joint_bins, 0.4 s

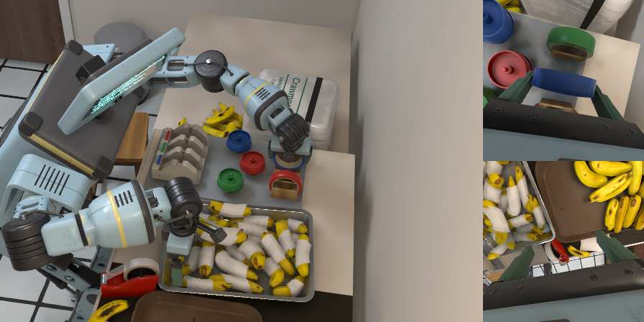R joints 14 128 38 99 127 -94 30, 466 -367 1030, 0 0 -100, 0 -100 0, 110. L joints 139 7 -111 51 -86 100 -50, 667 172 863, 0 41 -91, 100 1 1, 96. Torso joints 266. Base. Camera 670 -1220 2263, -7 69 -72, 99 16 5

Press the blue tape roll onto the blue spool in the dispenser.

128 128 128 128 128 128 128 255 137 196 163 199 156 102 150 199 128 128 128 128
